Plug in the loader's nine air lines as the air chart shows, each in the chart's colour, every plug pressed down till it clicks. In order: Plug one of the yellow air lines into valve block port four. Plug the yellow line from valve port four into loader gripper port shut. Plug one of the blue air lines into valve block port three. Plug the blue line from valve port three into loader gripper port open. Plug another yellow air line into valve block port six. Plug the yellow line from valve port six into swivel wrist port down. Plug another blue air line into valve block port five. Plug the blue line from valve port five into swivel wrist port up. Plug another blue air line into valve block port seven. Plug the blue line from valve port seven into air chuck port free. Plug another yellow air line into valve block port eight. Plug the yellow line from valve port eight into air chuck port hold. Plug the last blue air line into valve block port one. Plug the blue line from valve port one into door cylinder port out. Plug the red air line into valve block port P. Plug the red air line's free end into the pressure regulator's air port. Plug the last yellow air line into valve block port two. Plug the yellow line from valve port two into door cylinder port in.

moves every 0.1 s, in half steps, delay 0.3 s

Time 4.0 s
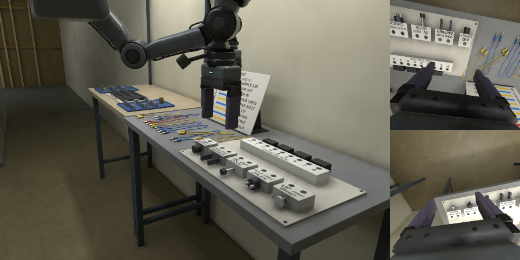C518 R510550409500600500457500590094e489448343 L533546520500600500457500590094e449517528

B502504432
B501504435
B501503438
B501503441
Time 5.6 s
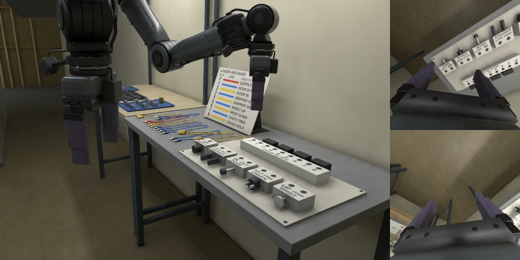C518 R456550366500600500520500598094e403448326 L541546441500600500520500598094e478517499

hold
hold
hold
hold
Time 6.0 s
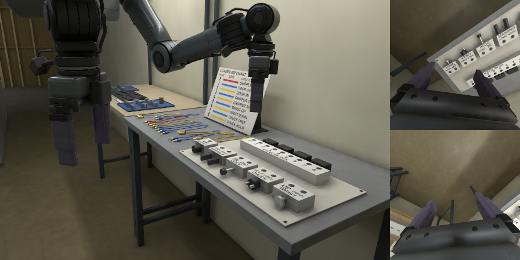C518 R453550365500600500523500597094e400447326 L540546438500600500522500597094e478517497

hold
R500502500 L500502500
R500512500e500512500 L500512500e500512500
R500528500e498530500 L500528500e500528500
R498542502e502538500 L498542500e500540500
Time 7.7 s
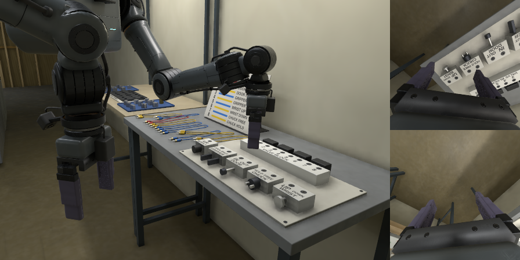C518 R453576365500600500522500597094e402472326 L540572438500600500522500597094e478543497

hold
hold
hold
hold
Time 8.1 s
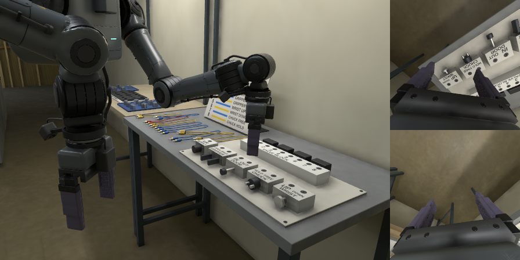C518 R453579365500600500522500597094e400477326 L540574438500600500522500597094e478546497

hold
hold
L505502491498502490460
L512502484494502479460
L517502477493502471460
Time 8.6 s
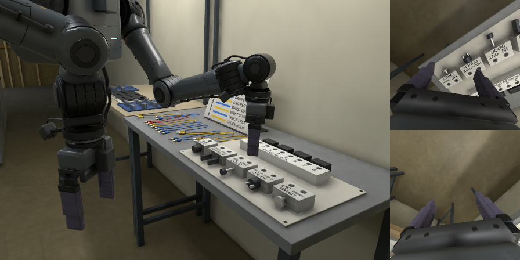C518 R453579365500600500522500597094e400477326 L540575438500600500522500597094e478546497

L520502474493504467500
L522500472490504465460
L522502472488504463460
L520504472490504463460
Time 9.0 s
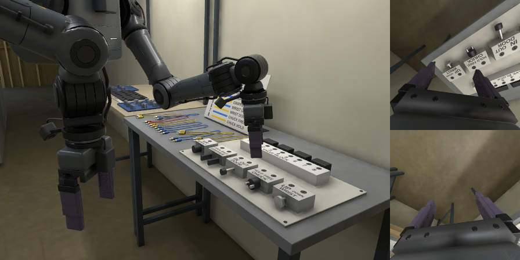C518 R453579365500600500522500597094e400477326 L543575433520598496525499597077e477549501

L520502472490504463500
L521500470488504463500
L522502472488506463500
L520502474488506465500
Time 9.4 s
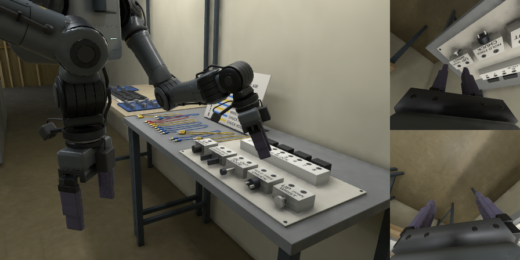C518 R453579365500600500522500597094e400477326 L548575427546588488527499596023e479551508

L518502475488506465500
L519502479488506465500
L519502483486508464500
L518502487486510466500
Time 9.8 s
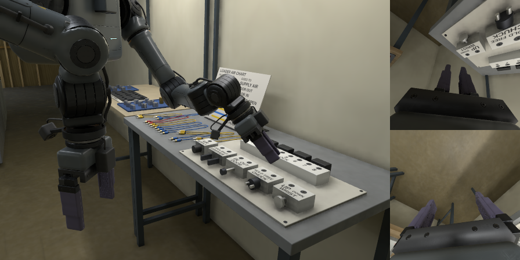C518 R453579365500600500522500597094e400477326 L553576421567571478531500595023e483550515

L516502489486510466500
L515502495487512468500
L515500504487516470500
L513500520485520472500
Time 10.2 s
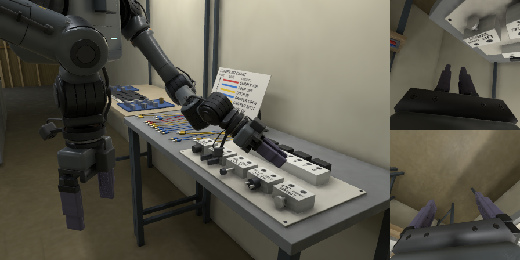C518 R453579365500600500522500597094e400477326 L557576418581548468537500593023e486548520

L512498535486526476500
L507496554489532482500
L503494570492534487500
L499492583495536495500e517458629
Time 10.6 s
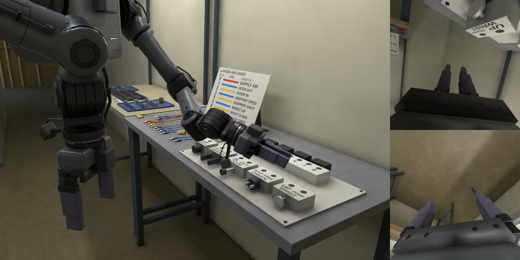C518 R453579365500600500522500597094e400477326 L559576422583527451551500586023e487548531

L494490590500538500500e517440631
L493488596505538503500e510430624
L491488597507538507500e504424613
L490490597510538509500e500422599
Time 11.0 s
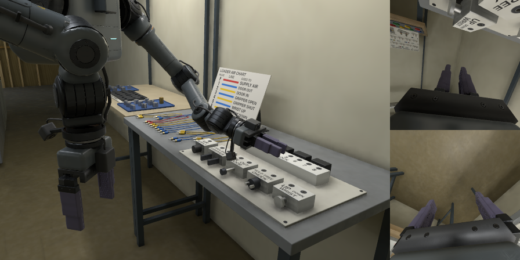C518 R453579365500600500523500597094e400477326 L559574439568520430572500570023e490540558

L489490595511536506500e496422586
L487490591511536506500
L484492588513536506500
L481494584515536506500
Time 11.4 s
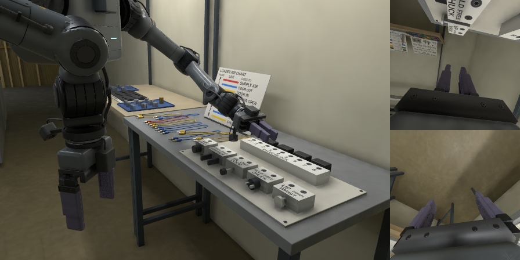C518 R453579365500600500522500597094e400477326 L556572460546528416588500548023e489524580

L481496582515536504500
L480498578515536504500
L480500576514536502500
L477500573514536502500
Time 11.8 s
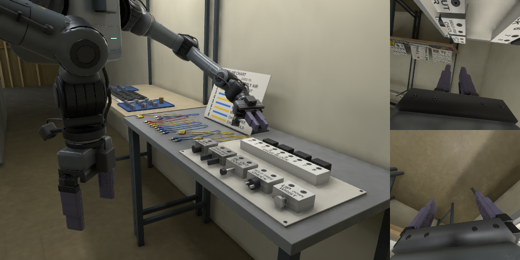C518 R453579365500600500522500597094e400477326 L552571479521538410597500523023e487511590

L475502571514536502500
L474502567516536499500
L472504565516536497500
L472506561515536495500e527464490
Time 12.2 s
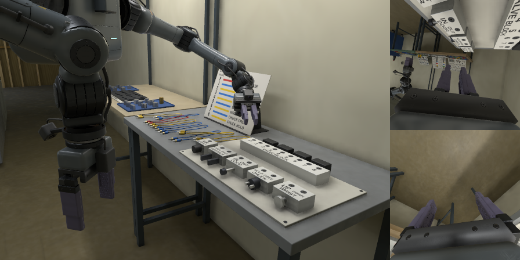C518 R453579365500600500522500597094e400476326 L546571495497548412600500496023e488503593

L471506559515536495500
L469506558515536495500
L467508556515538495500
L469510556515538493500
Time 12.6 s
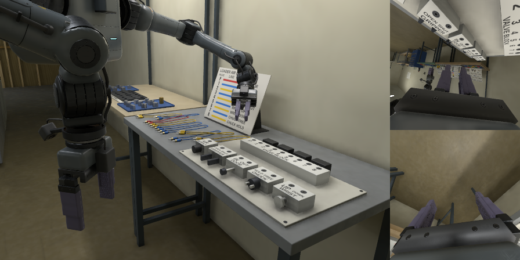C518 R453579365500600500522500597094e400477326 L540572509476557422596500471023e492495592

L469510556515536491500
L466510554514536490500
L464512554513538490500
L464512553513538490500
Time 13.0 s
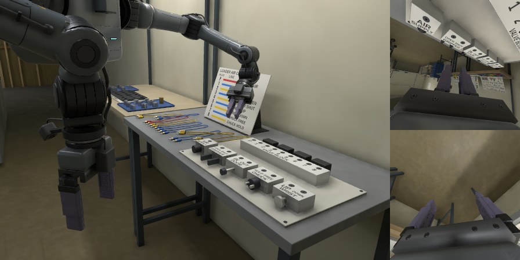C518 R453579365500600500522500597094e400477326 L532574522460566436585500447023e496490589

L466512552513536490500
L464512553512536488500
L464512551510536488500
L464512553510536488500
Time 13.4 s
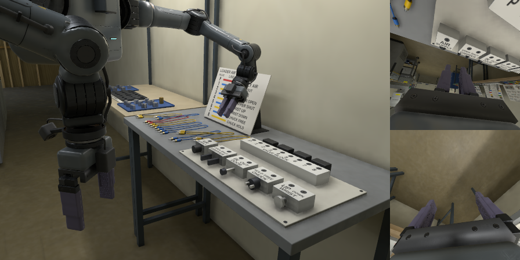C518 R453579365500600500522500597094e400477326 L524576533451574455567500426023e498485588

L466512552508536487500e488482514
L464512553508536487500
L464512553506534487500
L464512553506534485500
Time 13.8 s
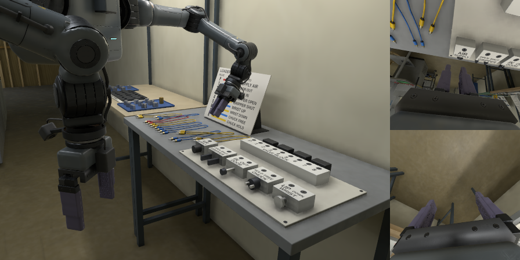C518 R453579365500600500522500597094e400477326 L516579545449582474545500411023e495482590

L466512552504534485500
L471510545502530488500
L477508534503524491500
L487504518501512496500
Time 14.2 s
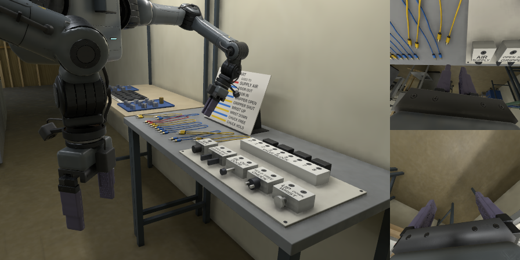C518 R453579365500600500522500597094e400477326 L508582556453588490520500402023e489481596

hold
hold
hold
hold
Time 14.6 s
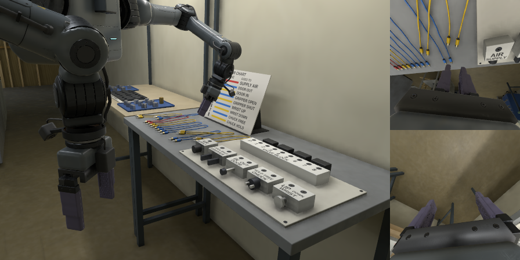C518 R453579365500600500522500597094e400477326 L505583561456590496510500400023e485481599

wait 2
L500526500500500502500
L500554502501502504500
L500572500499502506500
L500580500499500506500e541526463
L500570502501500506500e537528464
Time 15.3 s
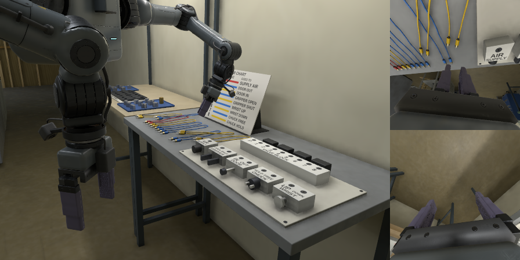C518 R453579365500600500522500597094e400477326 L505587561455589496509500400023e488483597

L500550502501500504500e522530476
L500528500e505518491
hold
hold
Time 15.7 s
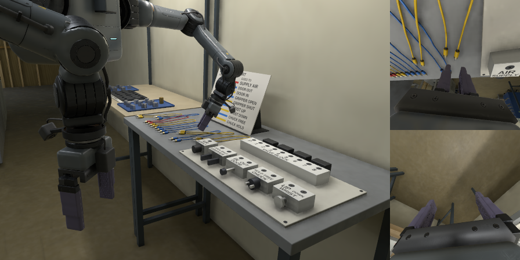C518 R453579365500600500522500597094e401476326 L505602561451587496509500400023e495489590

hold
hold
hold
hold
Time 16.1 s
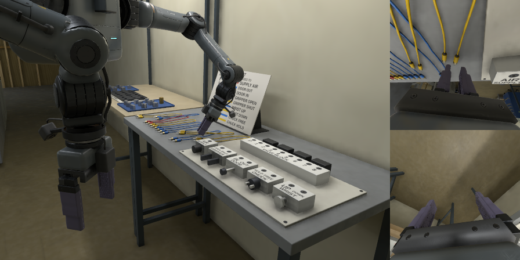C518 R453579365500600500522500597094e401476326 L505604561451587496509500400023e495490590

L500516500
L500534500e506524489
L498540500e506534489
L498534502e503526491
L500520502500500500500e503516493
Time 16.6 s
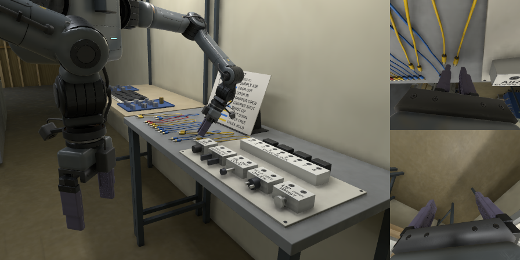C518 R453579365500600500522500597094e401476326 L505608561451587496509500400023e496492588

hold
hold
hold
L500502500
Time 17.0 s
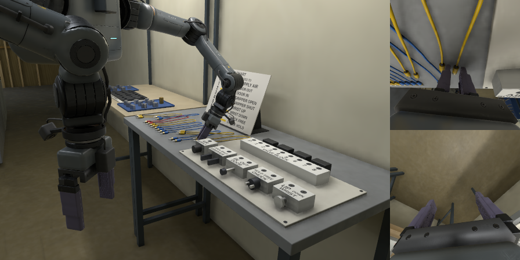C518 R453579365500600500522500597094e401476326 L505613561450587496509500400023e497496587

L500504500
L500506500
L500506500
L500506498
L500500500
L500500500500500500500
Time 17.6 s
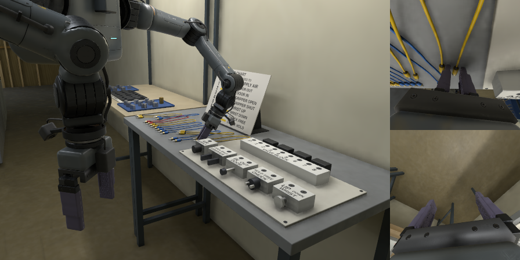C518 R453579365500600500522500597094e401476326 L505614561450587496509500400023e497497587

hold
hold
hold
hold
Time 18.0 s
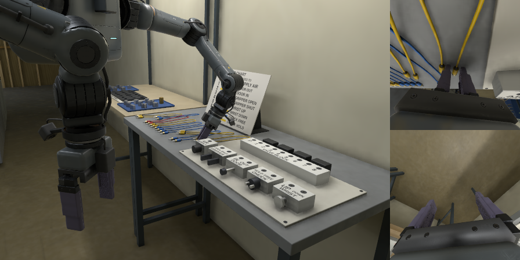C518 R453579365500600500522500597094e401476326 L505614561450587496509500400023e497497587

L500500500500500500477
hold
hold
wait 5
L507472495501500492500
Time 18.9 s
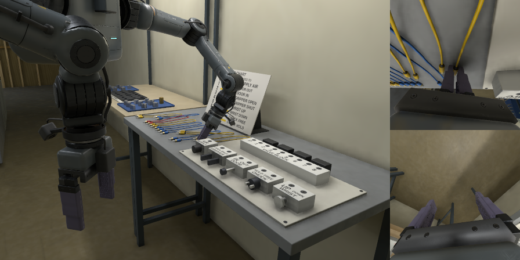C518 R453579365500600500522500597094e401476326 L505613561450587496509500400011e497497587

L515442491502500486500
L523422492501502482500
L527416490500502478500
L532418485502502473500
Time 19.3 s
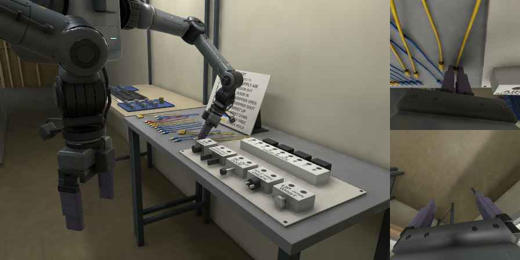C518 R453579365500600500522500597094e401476326 L507607560455589496509500400011e494493591

L540428481503502469500
L549448476502502465500
L552466473502502465500
L554480471502500463500
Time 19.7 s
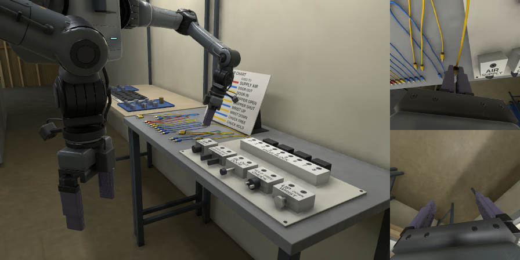C518 R453579365500600500522500597094e400476326 L514590557475597498507500400011e485485599

L558488470502500461500
L560492468502502463500e504496499
L563492465502502463500e513494490
L570490458502500463500
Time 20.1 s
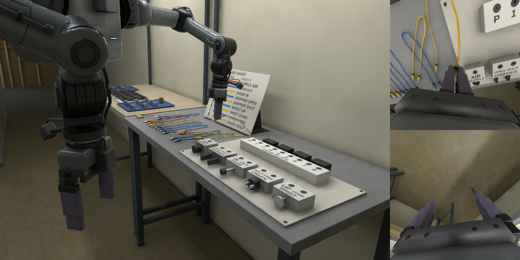C518 R453579365500600500522500597094e401476326 L526584551502600501507500400011e482483601

L575492453500500464500
L580492444500500462500
L585492437502498461500
L586494431502496463500
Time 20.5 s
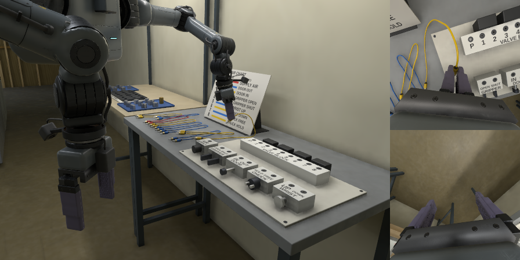C518 R453579365500600500522500597094e401476326 L541583543529596502506500400011e486483598

L583496426502496463500e558512434
L577500425504494463500e563514427
L571502424504492463500
L561506425504492463500
